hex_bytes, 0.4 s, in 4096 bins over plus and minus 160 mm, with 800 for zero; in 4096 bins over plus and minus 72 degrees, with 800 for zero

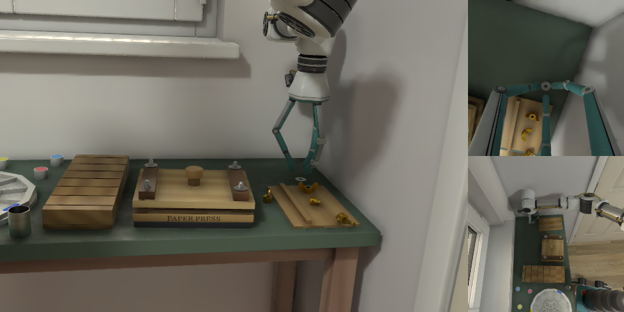R 164 348 1057, 0 100 0, 100 0 -8, 24, tips 0 -19 199, 16 9 199, -16 9 199. Base. Camera 380, 2 30 95, 100 -5 0

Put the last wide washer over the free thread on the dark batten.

7FF8038B2800800800DBA800800800800800800800800800800800800
